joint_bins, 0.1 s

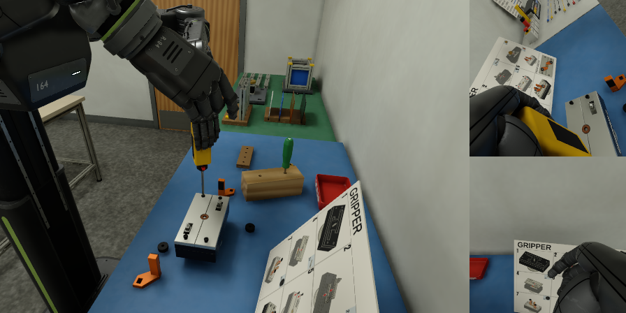R joints 80 64 -58 103 84 -72 72, 562 -251 442, 4 62 -78, 93 -31 -20, 44, tips 13 1 104, 12 78 105, 5 37 62, -8 34 55, -18 33 50. L joints 91 29 -99 106 76 -47 18, 478 -31 259, 1 2 -100, -42 91 2, 36, tips 14 -14 105, 18 -62 105, 3 -62 105, -10 -62 102, -23 -58 92. Torso joints 876. Base. Camera 653 -596 570, -13 85 -51, 99 16 3

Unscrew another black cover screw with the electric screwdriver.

128 128 128 127 128 128 128 141 128 128 128 128 128 128 128 128 128 128 128 128 128 128 128 128 128 128 127 128 128 127 67 128 128 128 128 128 128 128 128 128 128 128 128 128 128 128 128 128 128 128
